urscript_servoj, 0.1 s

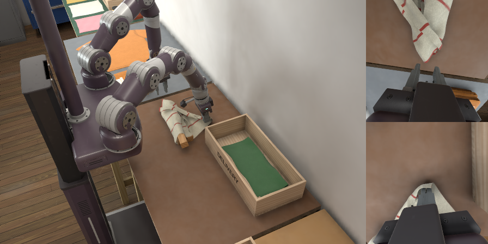R joints -34 70 16 62 -11 26 46, 495 85 827, 15 0 -99, -3 -100 0, 2. L joints 22 51 2 127 -33 0 -79, 349 306 900, 1 0 -100, -100 0 -1, 35. Torso joints 803. Base. Camera -11 -1060 1923, 24 71 -66, 93 -37 -6
servoj([-0.5993, 1.2147, 0.2813, 1.0797, -0.1966, 0.4490, 0.8030]) # right
rq_move(250) # right
servoj([0.3811, 0.8885, 0.0311, 2.2116, -0.5695, 0.0023, -1.3840]) # left
rq_move(160) # left
set_torso([0.803])
set_base([0.000, 0.000, 0.0000])

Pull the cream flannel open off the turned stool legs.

servoj([-0.5994, 1.2127, 0.2826, 1.0818, -0.1977, 0.4469, 0.8045]) # right
rq_move(254) # right
servoj([0.3777, 0.7073, 0.3500, 2.0577, -0.5626, 0.0096, -1.3876]) # left
rq_move(141) # left
set_base([0.000, 0.000, -0.0001])
